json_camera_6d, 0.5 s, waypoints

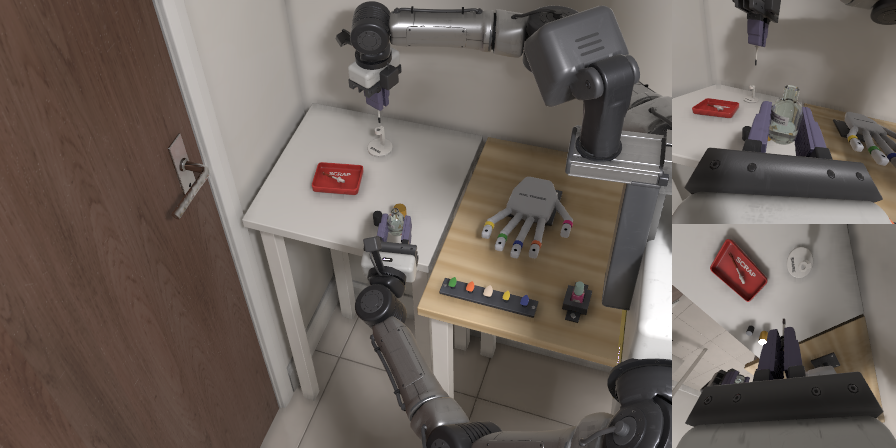R 82 -246 1739, 10 65 75, 69 -59 42, 6. L 112 2 1633, 19 -87 46, 97 10 -22, 31. Base. Camera 2131, -11 -65 -75
{"right": {"position": [0.082, -0.246, 1.739], "rotation": [-0.719, -0.476, 0.506, 0.687, -0.595, 0.417], "gripper": 0.006}, "left": {"position": [0.112, 0.002, 1.633], "rotation": [-0.148, -0.484, -0.862, 0.971, 0.097, -0.221], "gripper": 0.031}, "base": [0.000, 0.000, 0.000]}

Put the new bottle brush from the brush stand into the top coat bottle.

{"right": {"position": [0.094, -0.121, 1.585], "rotation": [-0.966, -0.115, 0.231, 0.237, -0.749, 0.619], "gripper": 0.000}, "left": {"position": [0.112, 0.002, 1.632], "rotation": [-0.147, -0.484, -0.863, 0.971, 0.097, -0.220], "gripper": 0.000}, "base": [0.000, 0.000, 0.000]}
